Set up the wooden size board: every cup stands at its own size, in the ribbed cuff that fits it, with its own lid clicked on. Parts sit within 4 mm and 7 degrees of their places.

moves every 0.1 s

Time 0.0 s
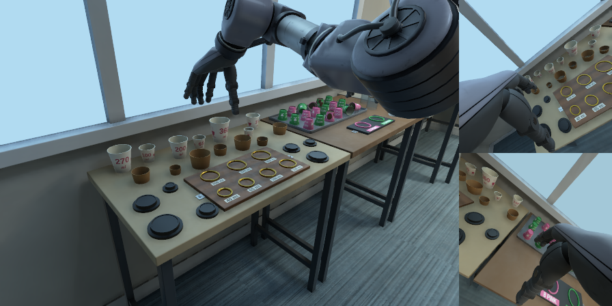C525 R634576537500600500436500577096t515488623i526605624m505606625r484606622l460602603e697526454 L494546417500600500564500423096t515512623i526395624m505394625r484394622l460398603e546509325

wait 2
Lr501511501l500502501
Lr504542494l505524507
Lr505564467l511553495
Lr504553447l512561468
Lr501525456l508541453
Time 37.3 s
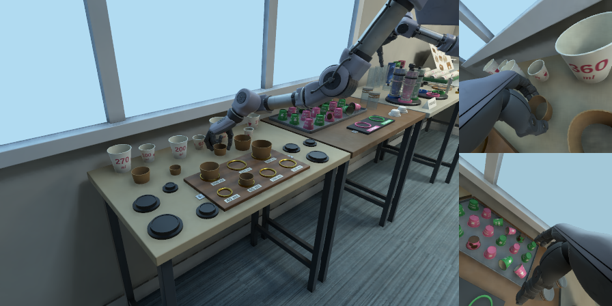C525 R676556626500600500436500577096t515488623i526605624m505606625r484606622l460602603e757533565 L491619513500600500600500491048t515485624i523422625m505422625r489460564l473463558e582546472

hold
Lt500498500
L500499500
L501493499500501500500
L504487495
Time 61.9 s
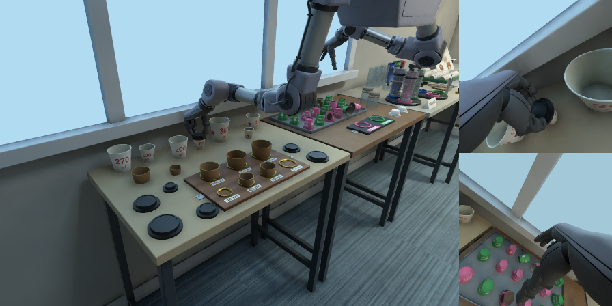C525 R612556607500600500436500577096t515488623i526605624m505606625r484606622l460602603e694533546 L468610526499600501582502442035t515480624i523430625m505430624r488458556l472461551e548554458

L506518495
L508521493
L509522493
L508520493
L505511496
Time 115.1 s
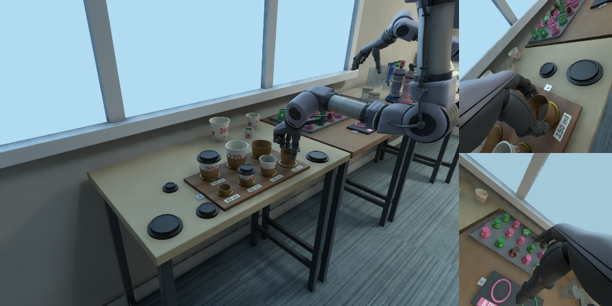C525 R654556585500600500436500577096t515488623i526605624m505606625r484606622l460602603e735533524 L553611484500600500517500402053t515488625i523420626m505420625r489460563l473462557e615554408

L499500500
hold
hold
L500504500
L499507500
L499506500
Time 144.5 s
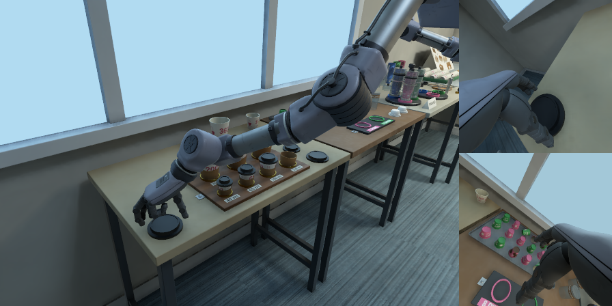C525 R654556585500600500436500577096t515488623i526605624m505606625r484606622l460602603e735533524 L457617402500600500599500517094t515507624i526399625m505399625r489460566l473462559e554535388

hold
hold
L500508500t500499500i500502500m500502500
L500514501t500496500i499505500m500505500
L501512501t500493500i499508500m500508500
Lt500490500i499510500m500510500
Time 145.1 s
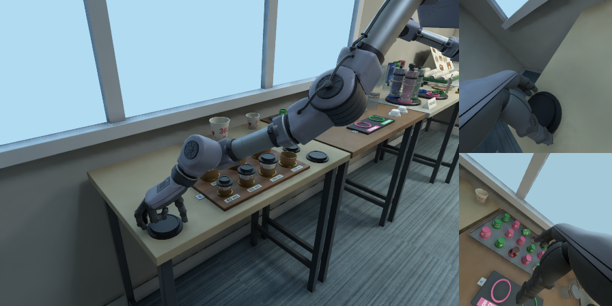C525 R654556585500600500436500577096t515488623i526605624m505606625r484606622l460602603e735533524 L457621402501600500599499517085t515503625i525404626m505403625r489460566l473462559e554537392

L500501499t500490500i499510500m500511500
Lt500489500i499511500m500511500
Lt500502500i499511500m500500499
Lt500497500i500499500m500501500
Lt501490501i500499500m500502500r500500498l500500498
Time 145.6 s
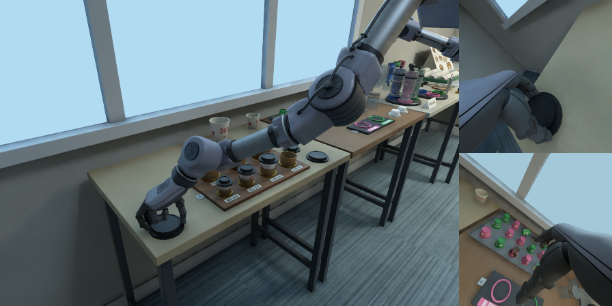C525 R654556585500600500436500577096t515488623i526605624m505606625r484606622l460602603e735533524 L457621402500600500599500517074t514501624i524414626m505410625r489460566l473462559e554537393

Lt501487501i500499500m500503500r500500497
Li500502500m500505500l500500497
Lt500492500i500504500m500507499r500500497
L500499500r500500497l500500498
L500491500l500500498
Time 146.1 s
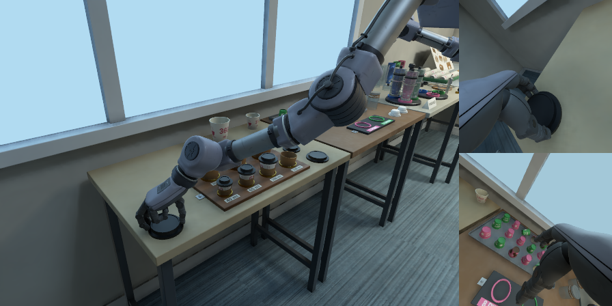C525 R654556585500600500436500577096t515488623i526605624m505606625r484606622l460602603e735533524 L457621402500600500599500517072t515498624i524412625m505408625r489460561l473462556e554537392

L499480500r500500497l500500498
L499466500
L500456502m500506500r500499497l500499498
L500451505
L500451509
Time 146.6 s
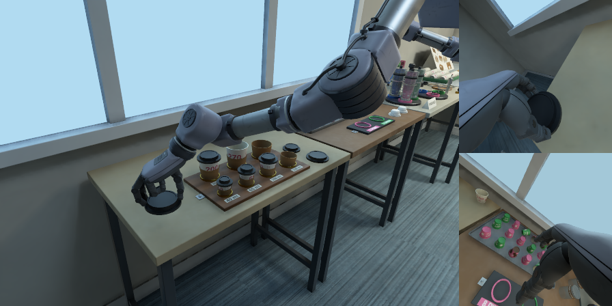C525 R654556585500600500436500577096t515488623i526605624m505606625r484606622l460602603e735533524 L457600403500600500599500517072t515498624i524412625m505408625r488459558l473461553e553527377

L500463513t501491500r500499498l500499498
L500477515
L501489511
Lr500498499l500499499
hold
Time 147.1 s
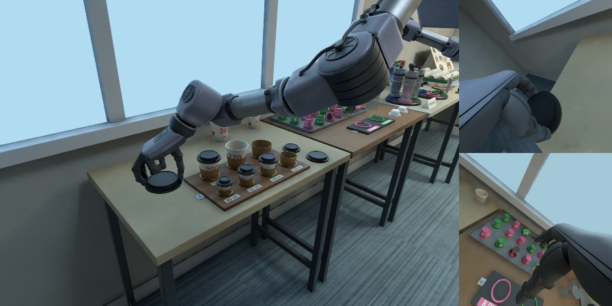C525 R654556585500600500436500577096t515488623i526605624m505606625r484606622l460602603e735533524 L457591408500600500599500517072t515497624i524412625m505408625r488457556l472460551e550520372

hold
hold
B503495500
B508486500
B513474500
B517464500
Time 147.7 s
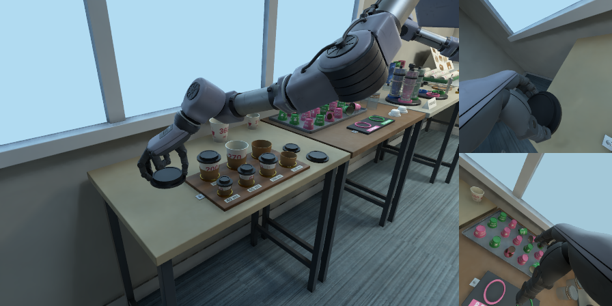C525 R657556592500600500436500577096t515488623i526605624m505606625r484606622l460602603e737533530 L460591415500600500599500517072t515497624i524412625m505408625r488457555l472460550e552520377

B521456500
B525450500
B528444500
B529441500
B530438501
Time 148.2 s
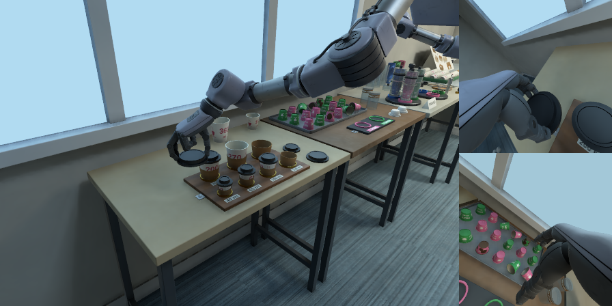C525 R670556622500600500436500577096t515488623i526605624m505606625r484606622l460602603e750533558 L474591445500600500599500517072t515497624i524412625m505408625r488457555l472460550e565520405

B529441501
B527444500
B525448500
B523454500
B519462500
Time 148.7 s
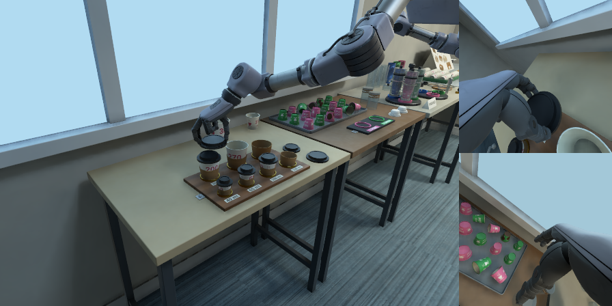C525 R683556651500600500436500577096t515488623i526605624m505606625r484606622l460602603e763533587 L487591473500600500599500517072t515497624i524412625m505408625r488457555l472460550e578520435

L498499498 B514472500
B509481500
hold
hold
hold
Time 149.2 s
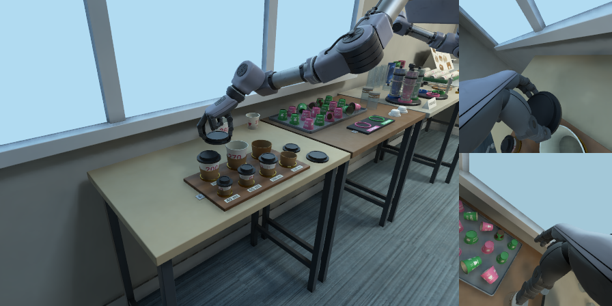C525 R685556657500600500436500577096t515488623i526605624m505606625r484606622l460602603e767533596 L489591479500600500599500517072t515497624i524412625m505408625r488457555l472460550e582520444

hold
hold
hold
hold
L500494506
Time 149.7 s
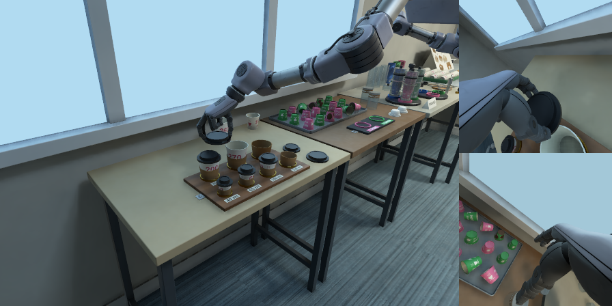C525 R685556657500600500436500577096t515488623i526605624m505606625r484606622l460602603e767533596 L489591479500600500599500517072t515497624i524412625m505408625r488457555l472460550e582520443

L500489515
L499487528
L499489540
L499493548
L498496551
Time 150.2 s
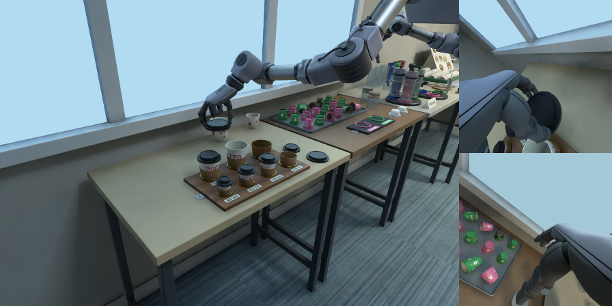C525 R685556657500600500436500577096t515488623i526605624m505606625r484606622l460602603e767533596 L489586498500600500599500517072t515497624i524412625m505408625r488457555l472460550e582528454

L498498552
L498499554
L499501554
L499503553
L499506552
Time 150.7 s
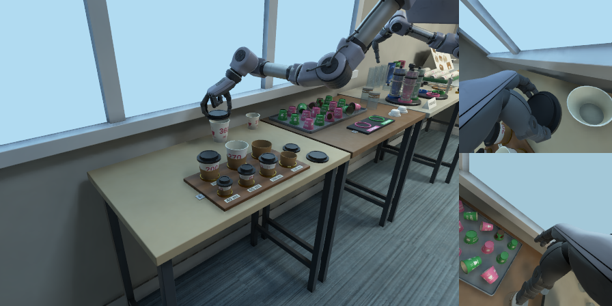C525 R685556657500600500436500577096t515488623i526605624m505606625r484606622l460602603e767533596 L488586526501600500599499517072t515497624i524412625m505408625r488457555l472460550e582540484

L498508550
L499510546
L499511538
L499512525
L499511513
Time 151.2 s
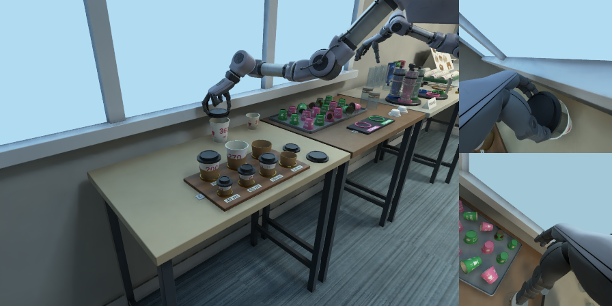C525 R685556657500600500436500577096t515488623i526605624m505606625r484606622l460602603e767533596 L488592546501600500599499517072t515497624i524412625m505408625r488457555l472460550e583539508

L500507503
hold
hold
hold
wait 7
L504507502502500502500
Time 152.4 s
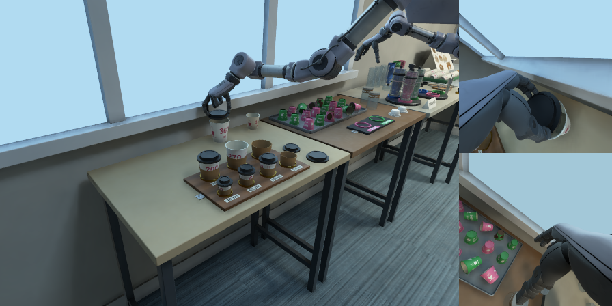C525 R685556657500600500436500577096t515488623i526605624m505606625r484606622l460602603e767533596 L488593546500600500599500517072t515497624i524412625m505408625r488457555l472460550e583539509

L507513503503500503500
L507512503502500502500
L502507501501500501500
L499504501
L500506499
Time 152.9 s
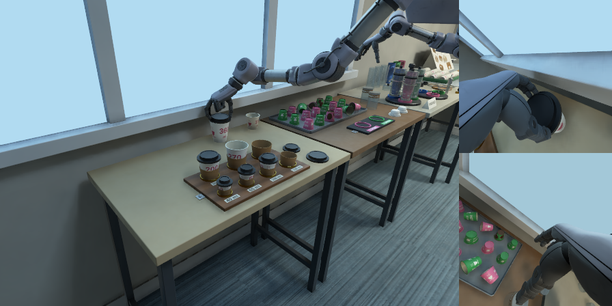C525 R685556657500600500436500577096t515488623i526605624m505606625r484606622l460602603e767533596 L490597548497600503599502517072t515497624i524412625m505408625r488457555l472460550e585541508

L503510499
L505515498
L508519497
L511522497
L511522496
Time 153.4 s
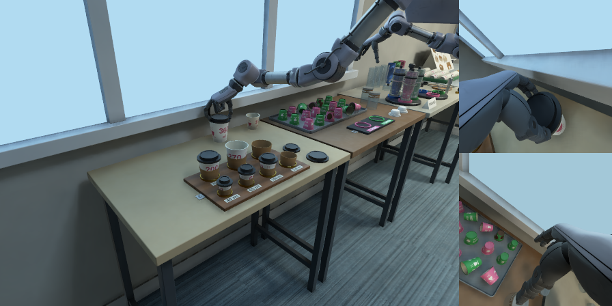C525 R685556657500600500436500577096t515488623i526605624m505606625r484606622l460602603e767533596 L489598548494600503598506517073t515498624i524413625m505409624r488457555l472460550e587542508

L510520496
L506512498
L502502499
L500494498
L499488497
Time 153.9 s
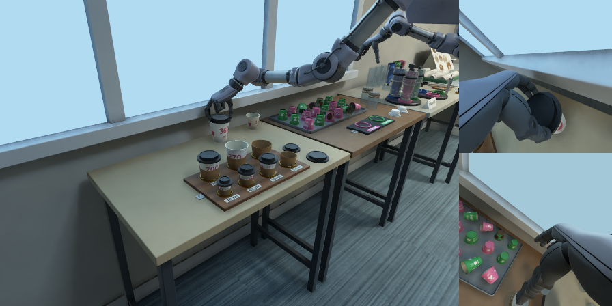C525 R685556657500600500436500577096t515488623i526605624m505606625r484606622l460602603e767533596 L490598547496600503598503517072t515498624i524412625m505408625r488457555l472460550e586542508

L497485497
L497487498
hold
L500498500
hold
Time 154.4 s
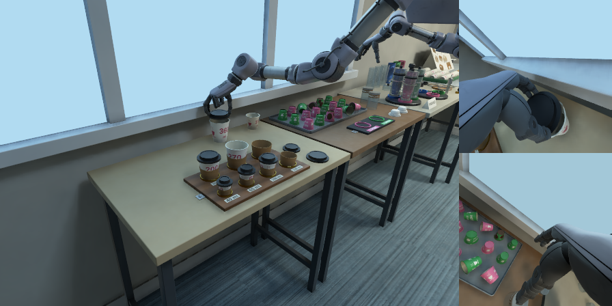C525 R685556657500600500436500577096t515488623i526605624m505606625r484606622l460602603e767533596 L489593546497600503599502517072t515498624i524412625m505408625r488457555l472460550e585541507

hold
hold
L498507499504500496500
L497512498508500493500
L497510498506500495500
L500506500
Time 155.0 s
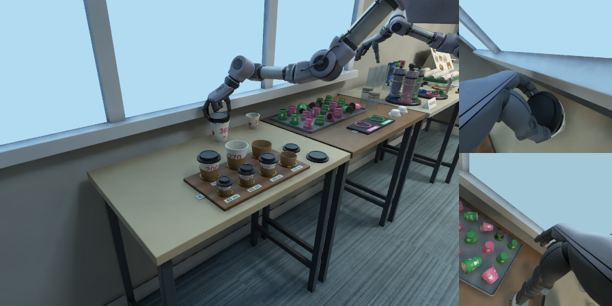C525 R685556657500600500436500577096t515488623i526605624m505606625r484606622l460602603e767533596 L488596546504599510598494517072t515498624i524412625m505408625r488457555l472460550e582539506

L503503503
L504502504
L503503504497500503500
L503504503494500506500
L502504502494500505500
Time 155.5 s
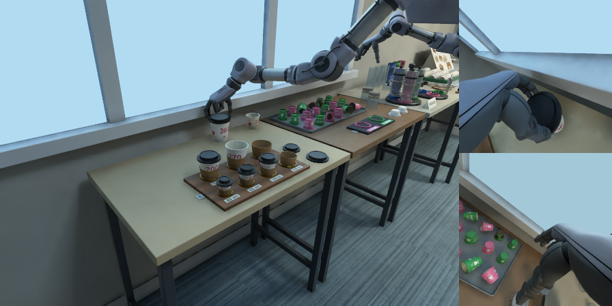C525 R685556657500600500436500577096t515488623i526605624m505606625r484606622l460602603e767533596 L489598548500600506599499517072t515498624i524412625m505408625r488457555l472460550e584541508

L501504500496500503500
L501508498
L504515497
L507519496
L510523495
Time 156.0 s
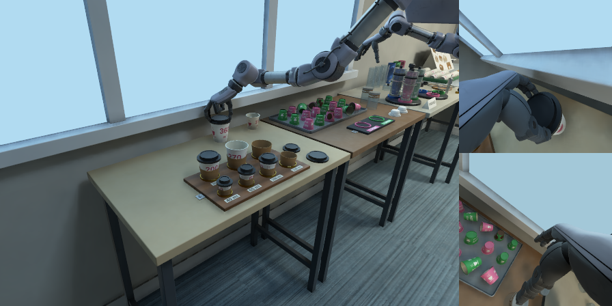C525 R685556657500600500436500577096t515488623i526605624m505606625r484606622l460602603e767533596 L489599548496600503599503517072t515499624i524413625m505410625r488457555l472460550e586541509

L511523495
L510521495
L505511497
L501499499
L499491498
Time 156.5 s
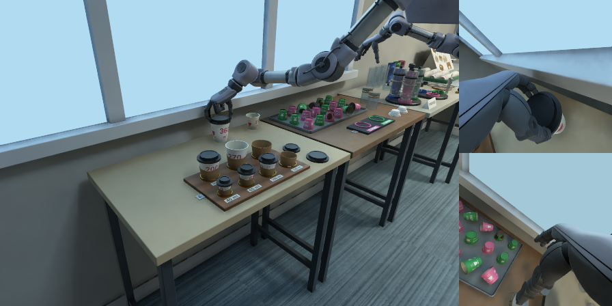C525 R685556657500600500436500577096t515488623i526605624m505606625r484606622l460602603e767533596 L489599548498600503599502517072t515498624i524412625m505409625r488457555l472460550e585541509

L497486497
L496484497
L498487498
L499493499
hold
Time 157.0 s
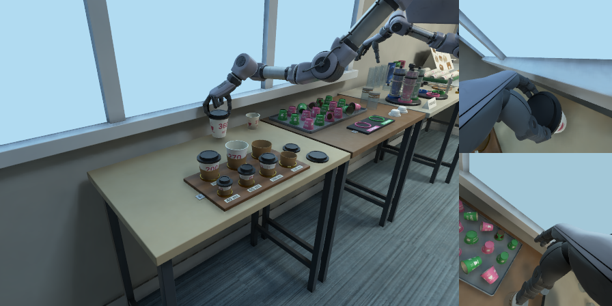C525 R685556657500600500436500577096t515488623i526605624m505606625r484606622l460602603e767533596 L488593546497600503599502517072t515498624i524412625m505409625r488457555l472460550e584541507

hold
hold
hold
L505494495
L512487488
L521484477
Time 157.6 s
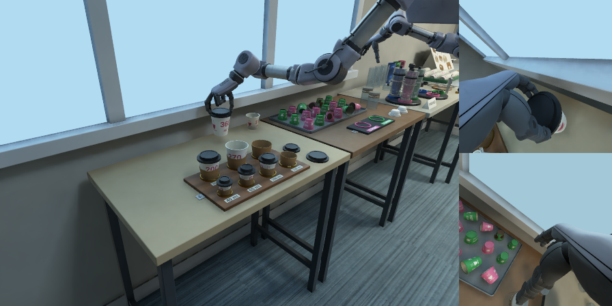C525 R685556657500600500436500577096t515488623i526605624m505606625r484606622l460602603e767533596 L491589543497600503598503517072t515498624i524412625m505409625r488457555l472460550e586542503

L528482469499500499500
L534482464
L537483461
L538487460499500498500
L538489459
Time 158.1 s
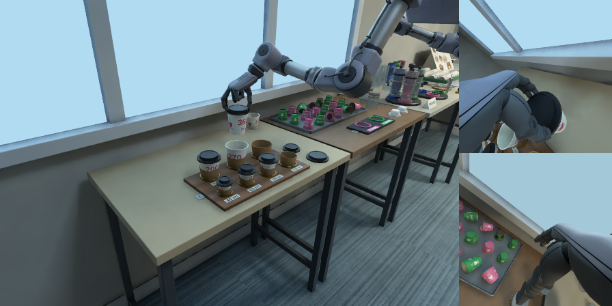C525 R685556657500600500436500577096t515488623i526605624m505606625r484606622l460602603e767533596 L510580523498600502598502517072t515498624i524412625m505409625r488457555l472460550e594545474

L539491459499500498500
L539493459
L536497463
L530502469499500499500
L521507479
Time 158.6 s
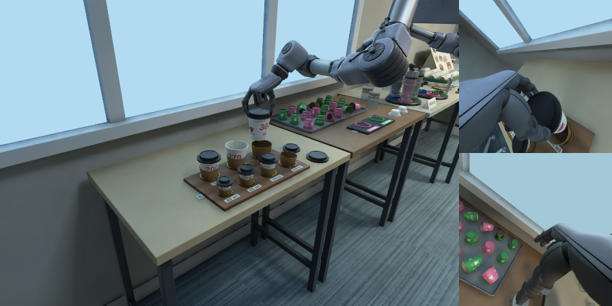C525 R685556657500600500436500577096t515488623i526605624m505606625r484606622l460602603e767533596 L528579504499600500599501517072t515498624i524412625m505409625r488457555l472460550e597528439

L512510488
L505507495500500499500
hold
hold
hold
hold
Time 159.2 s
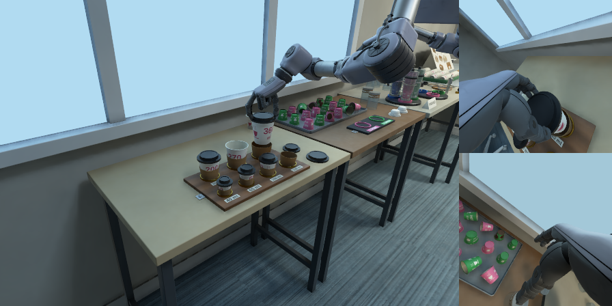C525 R685556657500600500436500577096t515488623i526605624m505606625r484606622l460602603e767533596 L530581502500600500599500517072t515498624i524412625m505409625r488457555l472460550e598524436

L498523499t500496501i500502500m500503500
L498544498t500499500i500501500m500501500
L502541500t500501500i500499500m500499500
L501525500
Lt500501500i500498500m500498500
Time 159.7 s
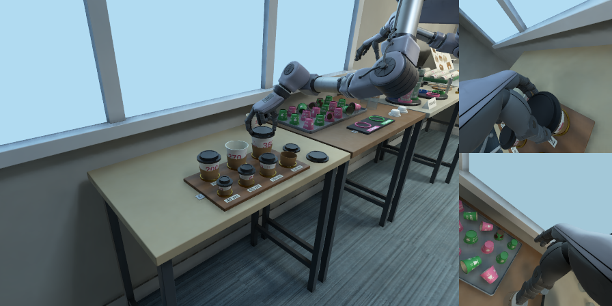C525 R685556657500600500436500577096t515488623i526605624m505606625r484606622l460602603e767533596 L530596501500600500599500517074t515499624i524411625m505408625r488457555l472460550e608536444

L500501500t500501500i500498500m500498500
L501499499t500505500i501494500m500494500
L500498499t500508500i501490500m500490500r500502505l500501504
Lt500506500i501490500m500493500r500503506l500501505
Lt500502500i500496500m500498500r500501506l500501505
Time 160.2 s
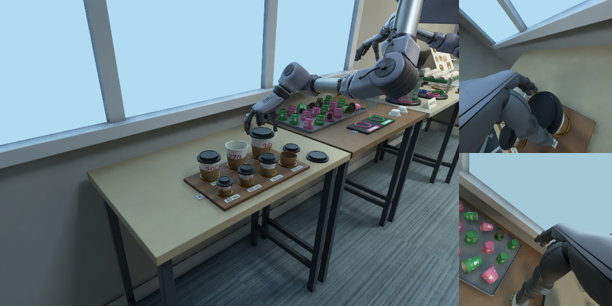C525 R685556657500600500436500577096t515488623i526605624m505606625r484606622l460602603e767533596 L529595501500600500599500517091t515506624i525401625m505399625r488459559l472461553e608536443

L500499501t500499500m500502500r500501506l500501504
Lt500498500i500502500r500501505l500501504
L501498501t500497500l500501504
L507488504t500494500i500504500m500504500l500501502
L515478509t500494500i500505500m500505500
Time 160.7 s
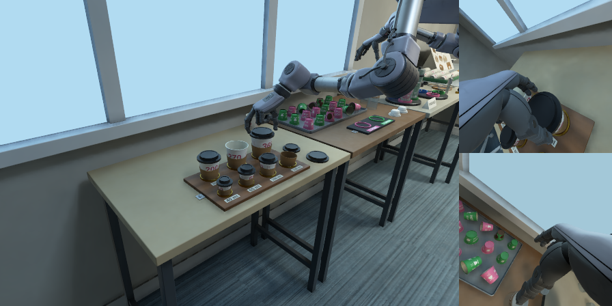C525 R685556657500600500436500577096t515488623i526605624m505606625r484606622l460602603e767533596 L531593502500600500599500517085t515503624i525403626m505402625r489460566l473462559e608536443

L526480516t500495500
L538487524t500497500i500504500m500505500
L544498528t500495501i500501500m500501500
L544506529t500491501i500503501m500504500r500500498l500500498
L539518525t500500501i500501500m500502500r500500501l500500501
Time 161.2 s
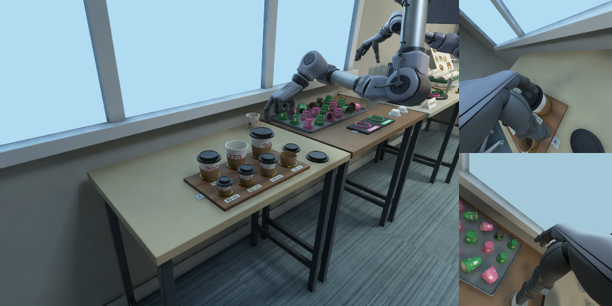C525 R685556657500600500436500577096t515488623i526605624m505606625r484606622l460602603e767533596 L549588514499600500598501517072t515495625i525408626m505407625r489460565l473462559e629548457

L535529522t500503500r500500501l500500501
L527539517
L520545513t500502499
L512544507
L506539503
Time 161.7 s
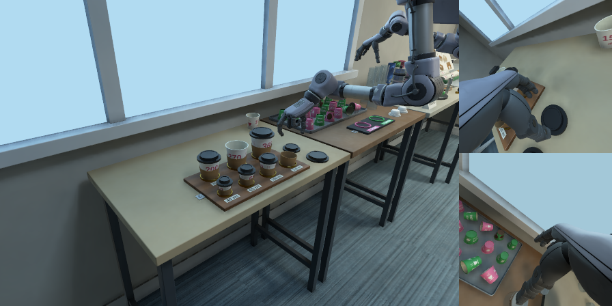C525 R685556657500600500436500577096t515488623i526605624m505606625r484606622l460602603e767533596 L563608522500600499599500517073t515497624i525409626m505409625r489460566l473462560e648552472

L502529501
L501518500
L501508500
hold
hold
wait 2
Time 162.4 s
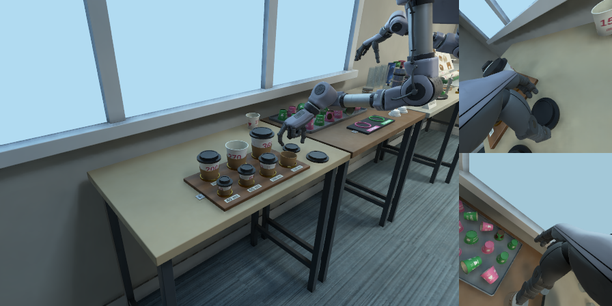C525 R685556657500600500436500577096t515488623i526605624m505606625r484606622l460602603e767533596 L564617522500600500599500517073t515497624i525409626m505409625r489460566l473462560e648552473

L500507500t500496500i500503500m500503500
L500514500t500492500i499506500m500507500
L500511501t500489500i499509500m500510500
L500505500t500488500i499511500m500511500
Lt500489500i499511500m500511500
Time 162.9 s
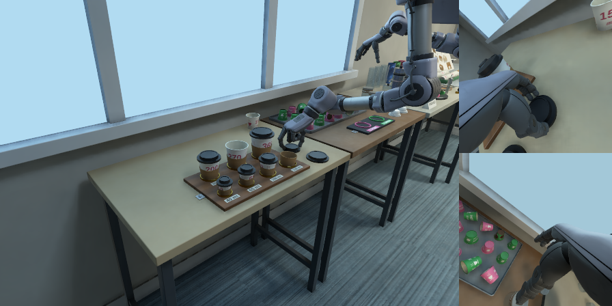C525 R685556657500600500436500577096t515488623i526605624m505606625r484606622l460602603e767533596 L564621523500600500599500517054t515488624i524418626m505418626r489460566l473462560e647552474

L500501500t500502500i499511500m500501500
Lt500501500m500501499
Lt500496500i500500499m500503499r500500499l500500499
Lt501488499i500500499m500504499r500500497l500500497
Lt501487499
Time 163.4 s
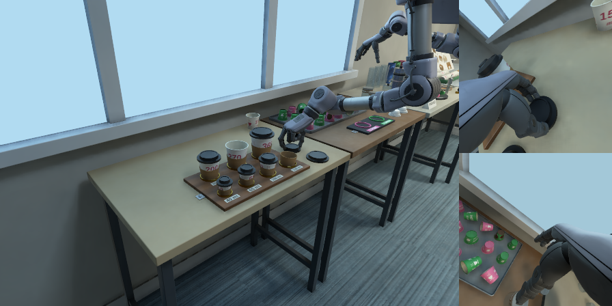C525 R685556657500600500436500577096t515488623i526605624m505606625r484606622l460602603e767533596 L564621523500600500599500517050t515488624i523423625m505421625r489460565l473462559e647552474

Li500504500m500503500r500500497
Li499507499m500504499r500500497l500500498
L500499500t501492499r500500497l500500498
L498492503500499499500r500500497l500500498
L494483509500498500500r500500497l500500498
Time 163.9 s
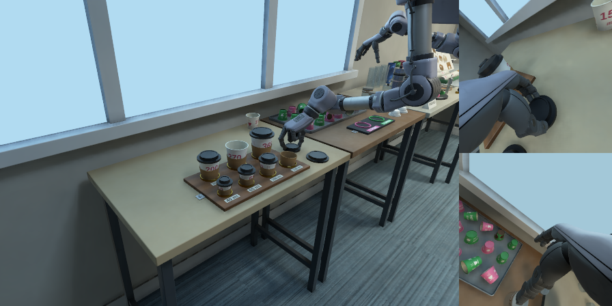C525 R685556657500600500436500577096t515488623i526605624m505606625r484606622l460602603e767533596 L563620523500600500598500518048t515486624i523423625m505422625r489460561l473462555e647552474

L486477522500497500500
L480475533500496500500i500505500m500503500r500499497l500499498
L474475542500495500500
L472478544500494500500
L471480546500494500500r500499499l500499498
